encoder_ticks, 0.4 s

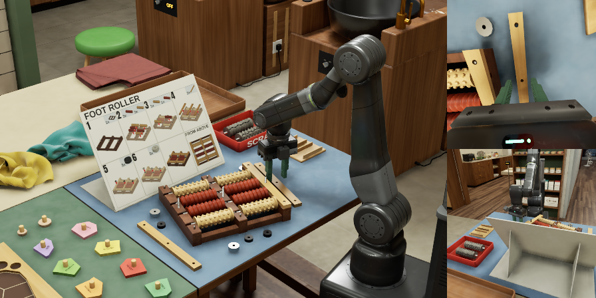R joints 3 21 102 0 57 27, 439 -82 36, 0 0 -100, -50 -87 0, 40. Torso joints 299. Base. Camera -529 1541 1168, 51 -71 -48, -81 -58 -1
2078,2287,3211,2051,2691,2359,40,299,0,0,2048

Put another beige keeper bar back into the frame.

2078,2302,3228,2050,2659,2358,40,299,0,0,2048
